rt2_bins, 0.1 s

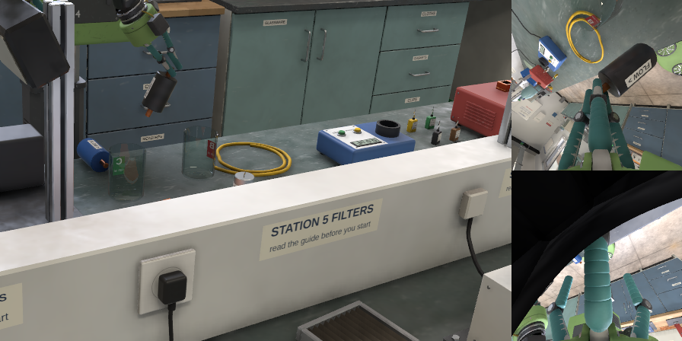R 488 -299 294, 0 0 -100, 0 -100 0, 102. L 409 75 199, 14 58 -80, -19 -78 -60, 13. Camera 1857 -744 709, -73 55 -41, 56 82 10

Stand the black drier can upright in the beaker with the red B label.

0 128 128 128 128 128 128 0 135 129 134 138 125 128 255
